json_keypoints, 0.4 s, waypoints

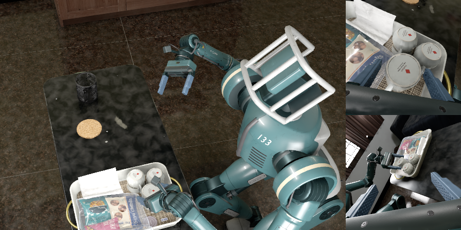R 277 -340 234, 54 74 -40, 55 -67 -50, 110. L 443 -41 67, 23 -72 -65, -95 -30 0, 86. Camera 717 821 1483, -24 -62 -74, -95 31 5
{"right": {"points": [211.9, -429.0, 282.0, 241.6, -296.7, 266.9, 312.5, -383.8, 201.6]}, "left": {"points": [415.6, 46.4, 144.8, 392.5, -56.5, 66.7, 493.9, -24.6, 67.0]}}

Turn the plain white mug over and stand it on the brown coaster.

{"right": {"points": [211.9, -429.0, 282.2, 241.5, -296.7, 267.1, 312.5, -383.8, 201.8]}, "left": {"points": [415.6, 45.8, 144.1, 411.9, -51.2, 66.1, 475.0, -31.2, 66.4]}}
